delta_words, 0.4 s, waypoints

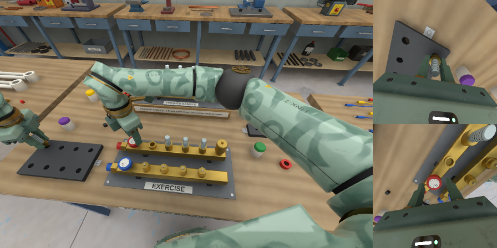R -180 394 278, 0 100 0, 70 0 -71, 52. L -544 452 290, 0 100 0, -18 0 98, 26. Base. Head -14 50. Camera 1380, 0 77 64, 100 0 0

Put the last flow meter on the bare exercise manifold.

R right 99 up 52 away 12 ccw 5 L right 86 up 57 near 5 ccw 28 close 9 B500500500
